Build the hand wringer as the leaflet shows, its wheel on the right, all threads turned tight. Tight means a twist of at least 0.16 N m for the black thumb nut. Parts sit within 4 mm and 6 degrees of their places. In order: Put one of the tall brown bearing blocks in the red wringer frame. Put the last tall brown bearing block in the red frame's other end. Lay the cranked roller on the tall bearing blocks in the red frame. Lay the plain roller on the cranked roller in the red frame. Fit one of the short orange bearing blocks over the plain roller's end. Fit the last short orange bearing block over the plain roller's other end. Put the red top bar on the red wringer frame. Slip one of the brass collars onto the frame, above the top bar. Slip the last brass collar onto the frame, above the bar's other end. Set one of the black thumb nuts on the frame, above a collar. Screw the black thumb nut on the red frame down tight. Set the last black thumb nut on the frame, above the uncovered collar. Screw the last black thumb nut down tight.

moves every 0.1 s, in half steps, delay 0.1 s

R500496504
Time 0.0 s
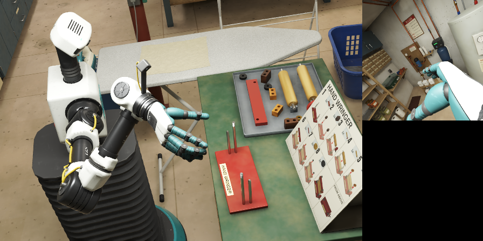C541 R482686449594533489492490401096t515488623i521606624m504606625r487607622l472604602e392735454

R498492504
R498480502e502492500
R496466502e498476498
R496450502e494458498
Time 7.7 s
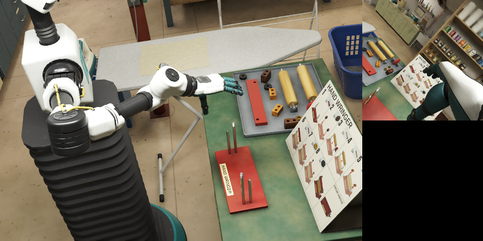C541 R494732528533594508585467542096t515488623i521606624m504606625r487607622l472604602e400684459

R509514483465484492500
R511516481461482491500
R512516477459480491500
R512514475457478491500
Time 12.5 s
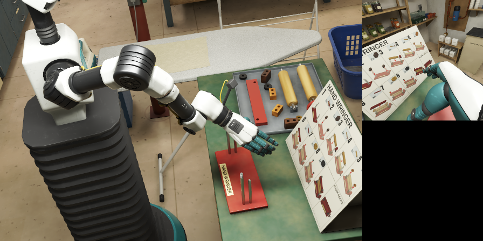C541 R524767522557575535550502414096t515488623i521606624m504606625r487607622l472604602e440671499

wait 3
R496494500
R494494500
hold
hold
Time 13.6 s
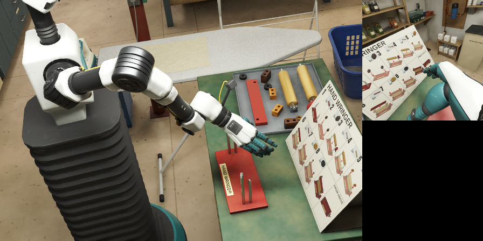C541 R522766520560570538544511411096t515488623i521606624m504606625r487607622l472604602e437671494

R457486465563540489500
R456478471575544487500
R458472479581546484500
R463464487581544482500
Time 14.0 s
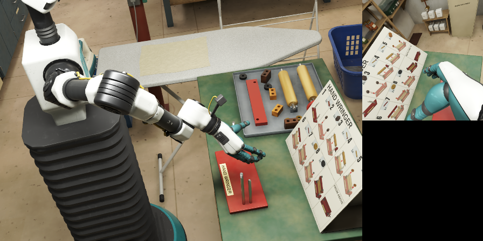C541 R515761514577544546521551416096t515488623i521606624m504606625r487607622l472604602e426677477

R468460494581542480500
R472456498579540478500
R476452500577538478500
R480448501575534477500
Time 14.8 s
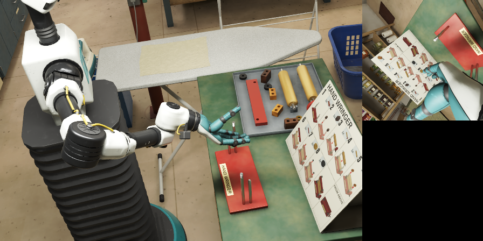C541 R507740511597480513520598495096t515488623i521606624m504606625r487607622l472604602e403698457

R488442497572524475500
R488442495572522475500
R488444495574518475500
R485446493572516473500
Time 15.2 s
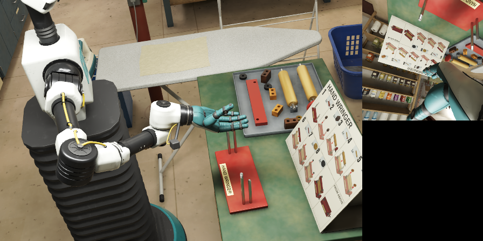C541 R504729508592465484538584538096t515488623i521606624m504606625r487607622l472604602e397709454

R485446491574514473500
R487448491572512473500
R487450491574510473500
R487452491572508471500
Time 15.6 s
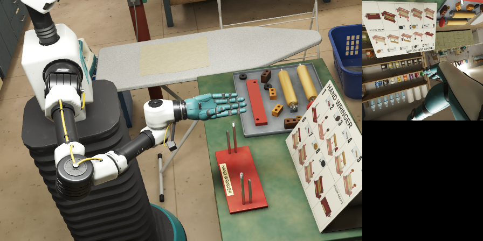C541 R501718504583464458556548568096t515488623i521606624m504606625r487607622l472604602e393723454

R487456491572506471500
R489460489568504471500e488600529
R489464491566502473500e495566520
R492466495564500473500e500504502
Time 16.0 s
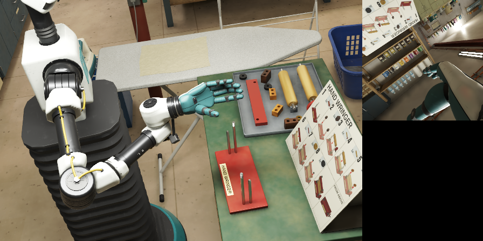C541 R498711500575474440563500578096t515488623i521606624m504606625r487607622l472604602e391738458

R492468495564498471500e503466492
R491470489566498471500e502496500
R489472485572496469500e499552520
R489474485576494466500e501594540
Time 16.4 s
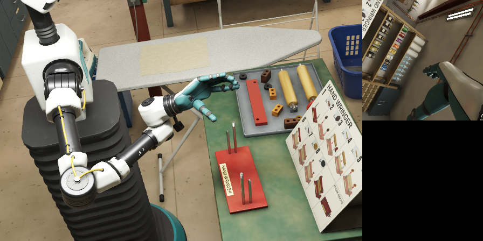C541 R495706497573489433557454569096t515488623i521606624m504606625r487607622l472604602e392737458

R491478487580492464500
R493482486581490462500
R495486488583490462500
R497490488581490462500
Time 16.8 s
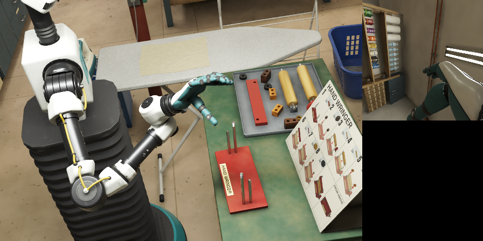C541 R493703493577508437536413533096t515488623i521606624m504606625r487607622l472604602e394756469

R499496492574490467500
R500498496560492472500
R500502498548494476500
R500502500533496484500
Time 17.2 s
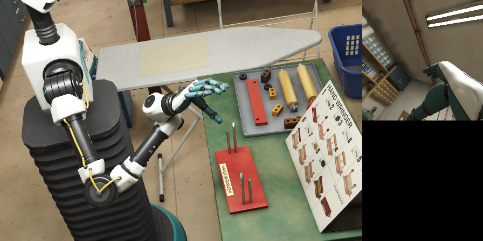C541 R494704492583518447516402492096t515488623i521606624m504606625r487607622l472604602e398767482

hold
R500496502504498498500
hold
R498496502500500500500
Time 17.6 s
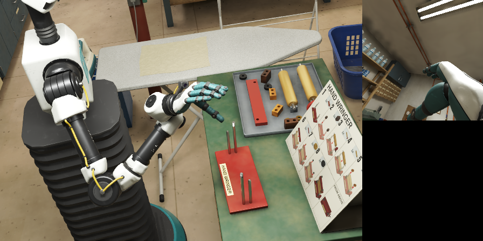C541 R494704492585518450513402486096t515488623i521606624m504606625r487607622l472604602e398768482

hold
E499500
E486500
E460500
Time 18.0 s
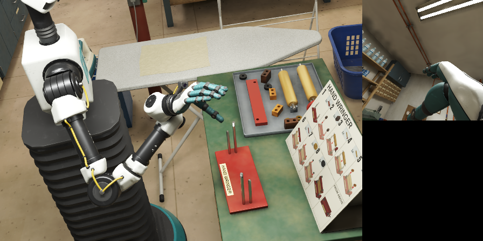C541 R494704492585518450513402485096t515488623i521606624m504606625r487607622l472604602e398768483

E432500
R500498504 E416501
E423501
E449500
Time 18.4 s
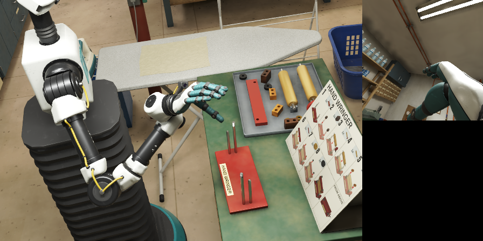C541 R494704491585518450513402485096t515488623i521606624m504606625r487607622l472604602e398768483

R500496504
hold
hold
hold
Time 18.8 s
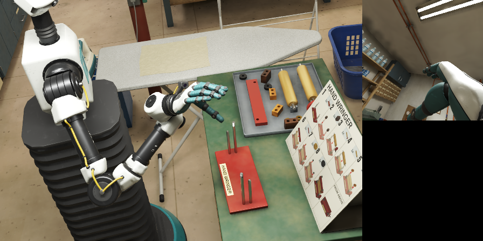C541 R494704492585518450513402485096t515488623i521606624m504606625r487607622l472604602e398768483

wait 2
B500500501
B501500507
B503499518
B505498531
B507497542
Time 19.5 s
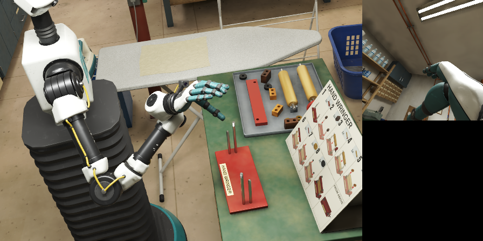C541 R497704496586518453513402486096t515488623i521606624m504606625r487607622l472604602e404768484

B508497552
B510496562
B511496570
B512496575
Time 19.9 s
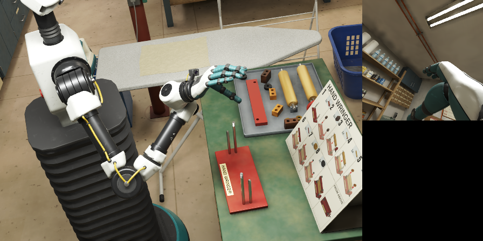C541 R510704514592518465515402488096t515488623i521606624m504606625r487607622l472604602e418768489

B512496579
B512496580
B512496580
B512496577
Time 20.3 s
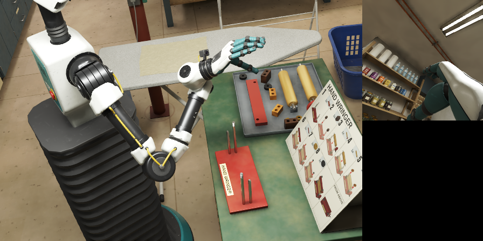C541 R526704548597518486517402491096t515488623i521606624m504606625r487607622l472604602e442769504

B512496573
B511496566
B509497559
B507497548
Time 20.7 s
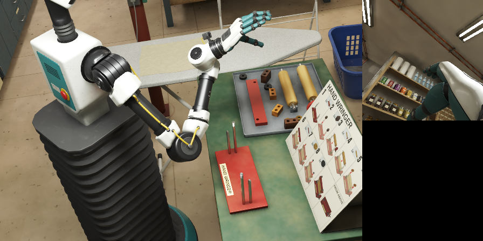C541 R534704587598518509519402496096t515488623i521606624m504606625r487607622l472604602e464769526

B506498537
B504498526
B502499514
hold
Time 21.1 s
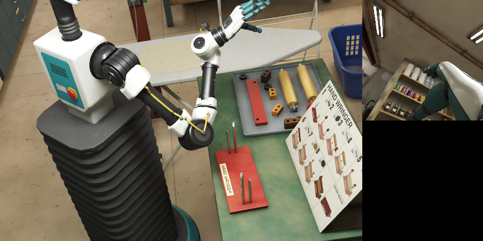C541 R535704604596518519519402498096t515488623i521606624m504606625r487607622l472604602e470769534

hold
hold
hold
hold
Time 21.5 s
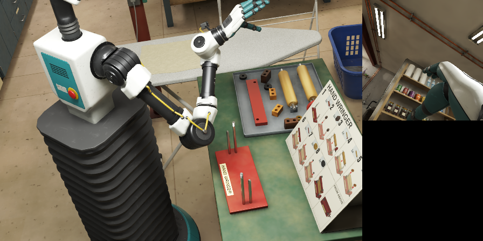C541 R535704604596518519519402498096t515488623i521606624m504606625r487607622l472604602e470768534

hold
hold
Ri501500500r500489501l500498501
Ri502500500m501500500r500458494l502476507
Rm502500500r502436467l506446496
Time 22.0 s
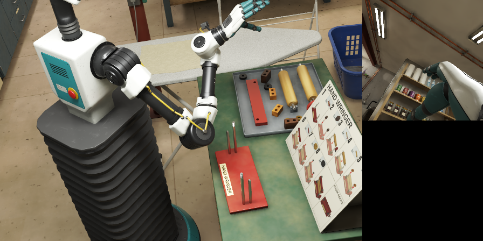C541 R535704604596518519519402498096t515488623i522606624m504606625r487600622l472603603e470768534

Ri502500500m502500500r503448447l507438468
Rr502475456l504462454
Rr501496479l502488463
Rl500501483
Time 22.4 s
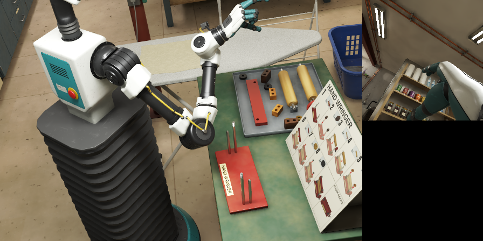C541 R535704604596518519519402498096t515488623i524605624m506606625r490539571l478539565e470768534

Rt500501500i500499500m500499500r500501495l501500494
R497510510500500506500t500512501i500485501m500488500
R499530518502498517500i500485501
R502556532504494532500t500514501i500487500m500488500
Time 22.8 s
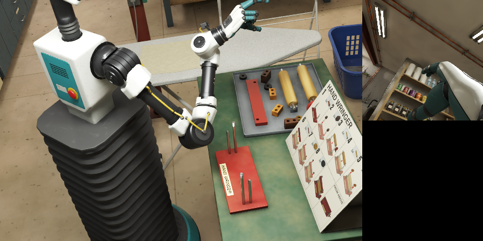C541 R535707605595523520524403497083t515497624i524593626m506597625r490540567l479539560e468772538

R505578543504492545500t500512500i500489500m500488500
R506596553504490553500t500513500i500488500m500488500
R507610560505490557500t500513500i500488500m500488500
R506616562507494558500t500511500i500495500m500488500
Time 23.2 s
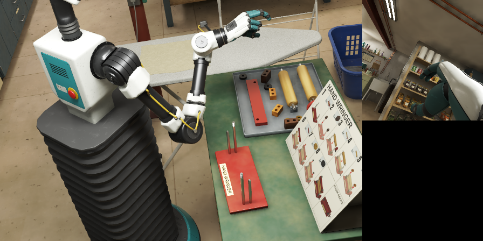C541 R536727615581552527555416496054t515512624i524579625m506583625r490540566l479539559e457781556

R506616562508500554500t500503500i500495500m500495500
R505616566509508550500t500502500m500495500
R503618567512516547500t500499500i500499500m500499500
R500616568516522542500t500510498i499496499m500494498r500501498l500500499
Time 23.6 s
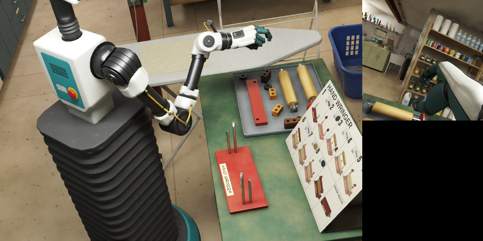C541 R537748626562573529578438491044t515516624i524575625m506576625r490540566l479539559e450783569

R498616568519528536500t500501500i500499500m500499500r500500499l500501500
R498618570522532533500t501511498i500494499m500495499r500500498l500500499
R498616568523534529500t500498501i500501501m500502501r500500501l500500501
R500616568525534523500i500502500
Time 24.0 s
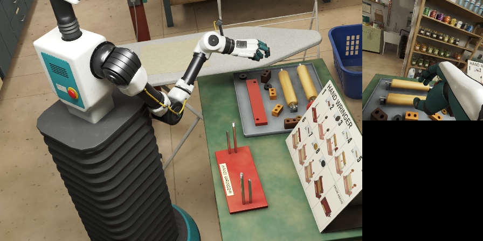C541 R536773640548583529587462468033t516523623i524571625m506572625r490540565l479539559e442782584

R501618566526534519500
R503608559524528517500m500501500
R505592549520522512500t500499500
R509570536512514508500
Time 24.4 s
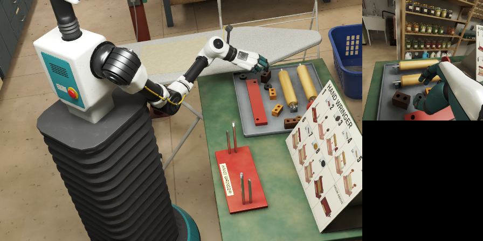C541 R537795653543584533581480445039t515520625i524574625m506575625r490540566l479539560e441778593

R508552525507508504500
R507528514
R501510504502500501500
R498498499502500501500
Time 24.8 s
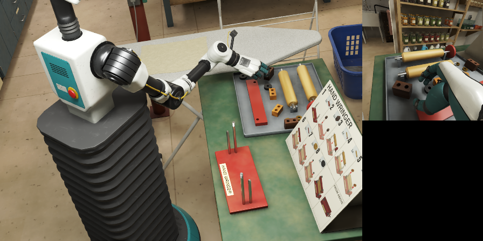C541 R539805658543584535579485440040t515519624i524574625m506575625r490540566l479539560e444774597

hold
hold
R506492485495504497500
R514488471489510493500
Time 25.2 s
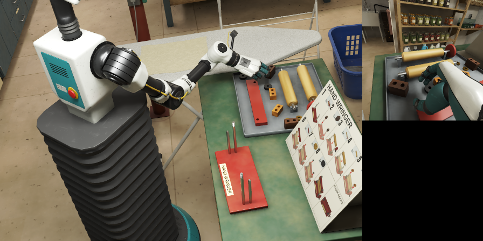C541 R539805658542584535578485440040t515519624i524574625m506575625r490540566l479539560e444775597

R519486460486514492500
R517486461488514492500
R511488476
R503492490497504497500
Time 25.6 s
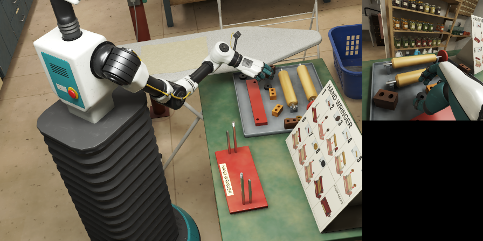C541 R543803649549584524572476435040t515519624i524574625m506575625r490540566l479539560e446774596

hold
hold
B500500501
B500500511
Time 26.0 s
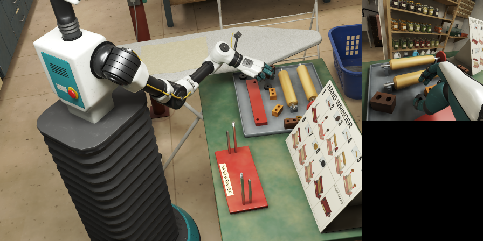C541 R543803650550584523571475434040t515519624i524574625m506575625r490540566l479539560e447774596

B500499528
B500498545
B500498554
B501498552
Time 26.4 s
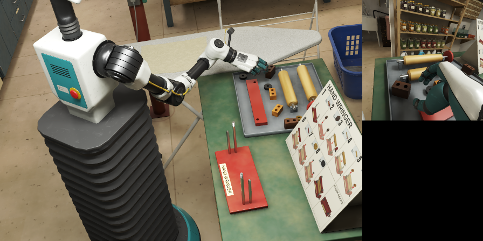C541 R535803667547584528578476443040t515519624i524574625m506575625r490540566l479539560e445774604

B501498540
B500499521
hold
hold
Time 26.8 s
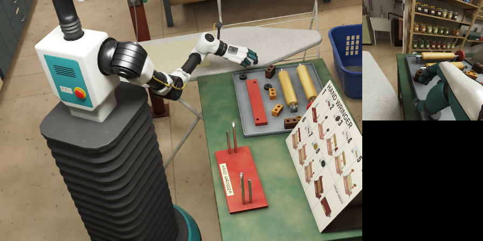C541 R529803679545584532582475449040t515519624i524574625m506575625r490540566l479539560e443774608

hold
R498498499
hold
hold
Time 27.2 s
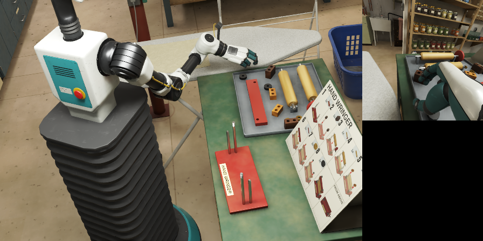C541 R529803678545584532582475449040t515519624i524574625m506575625r490540566l479539560e443774608

hold
hold
R509496486504500502500
R525496472507502503500
R542494454509506504500
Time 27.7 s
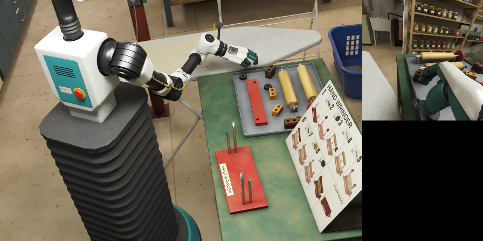C541 R530803677544584533582477448040t515519624i524574625m506575625r490540566l479539560e445775606

R551492445510510507500
R551492445508512506500
R547496454506514505500
R534506472503510504500
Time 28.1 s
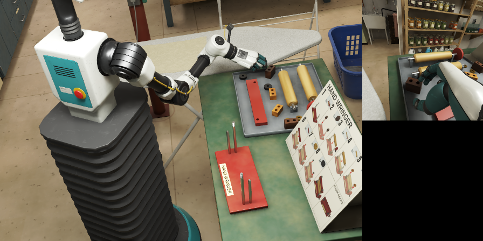C541 R540803667543583535580484442040t515519624i524574625m506575625r490540566l479539560e452776601

R523510489501506503500
R509508500
hold
hold
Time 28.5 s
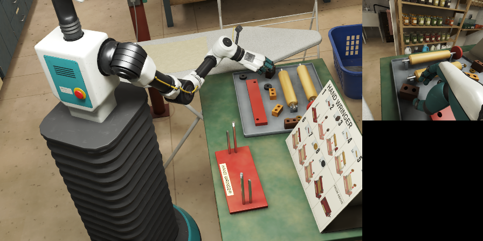C541 R545805665543584534578486439040t515519624i524574625m506575625r490540566l479539560e454774601

hold
R498498499
R500502500501502498500
R503504504
R502504505
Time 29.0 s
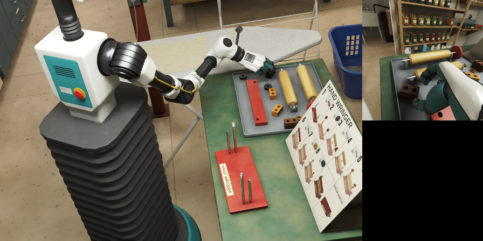C541 R545806665543583534577485438040t515519624i524574625m506575625r490540566l479539560e454774601

R502504505
R501506503
R502506501
R504506502
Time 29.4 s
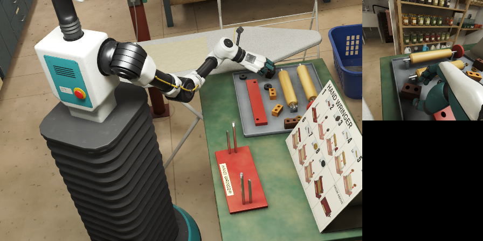C541 R546807666544583534577485438040t515519624i524574625m506575625r490540566l479539560e455773602

R503504504
R503506504
R503504504
R503506504
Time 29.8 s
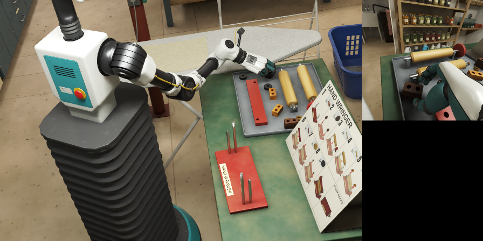C541 R547810667544583534577485438040t515519624i524574625m506575625r490540566l479539560e456772604

R503504504
R502506501
R502506501
R501506503
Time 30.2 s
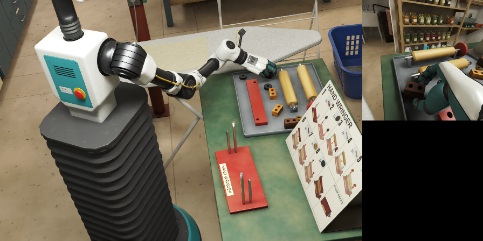C541 R548811667544583534577485438040t515519624i524574625m506575625r490540566l479539560e456771605

R503504504
R503504504
R502504501
hold
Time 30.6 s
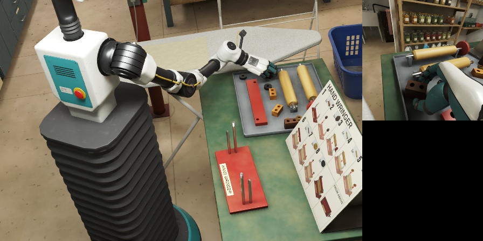C541 R549813668544583534577485438040t515519624i524574625m506575625r490540566l479539560e457770606

R498498499
hold
hold
Rt500505500i500496500m500495500
hold
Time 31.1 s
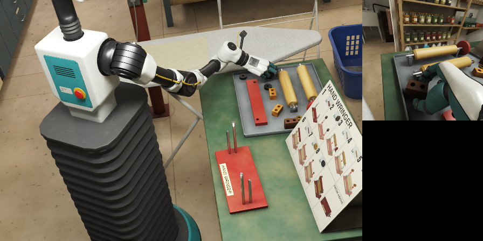C541 R549814668544583534577485438040t515520624i524574625m506575625r490540566l479539560e457769606

Rt500505500i500496500m500495500
Rt500504500i500496500m500495500
Rt500504500i500496500m500495500
Rt500504500i500496500m500495500
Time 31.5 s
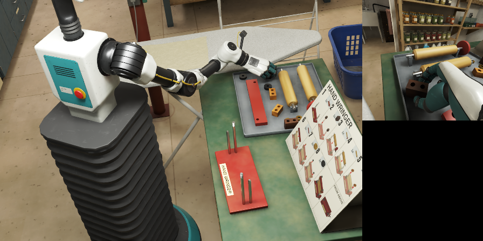C541 R549814668544583534577485438028t515526624i524569625m506568625r490540566l479539560e457769606

Rt500505500i500496500m500495500
Rt500499500i500496500m501500500
Rt500502499i500501500m500499499
Rt500510497i499498499m500496498r500500498l500500499
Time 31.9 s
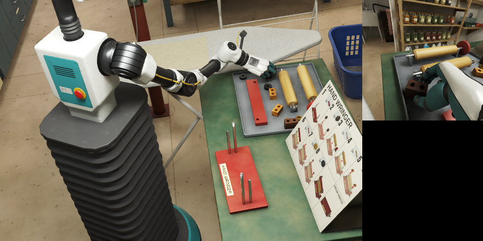C541 R549813668544583534577485438025t515526625i524566625m506566625r490540566l479539560e457769606

Rt501518495i499495498m499492497r500500497l501500497
Rt502521493i499491497m500490496
R496492498t502519494r500500497l501501497
R496474498r500500497l501500497
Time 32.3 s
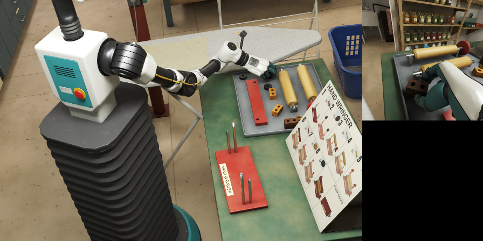C541 R549814668544583534577485438021t515529624i523566625m506565625r490540564l479539557e457769606

R495452497
R488430488501502498500r500500497l500500498
R476418473
R459412451502506496500r500501497l500500498
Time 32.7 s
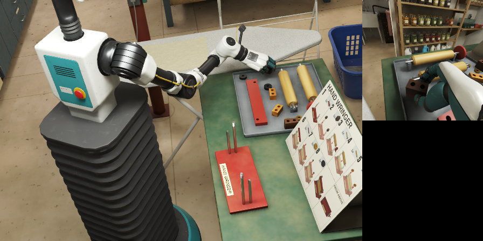C541 R547802666544583534576485437021t516529624i524565625m507565625r490540560l479540554e456772603

R446414436504508495500
R437420427505510494500r500501498l500501498
R435424424505510494500
R434430421503510493500
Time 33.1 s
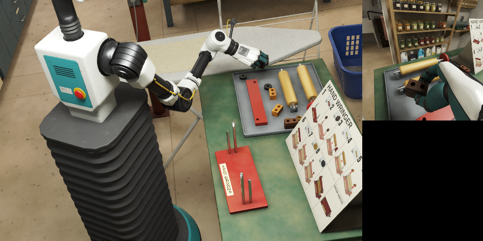C541 R538788654548580534573485433021t516529624i524565625m507565625r490541558l479540552e452778595

R434432421503510493500r499501499l500501499
R435438424503510493500
R440442431505510494500
R449454440504508495500i499492498r500501499
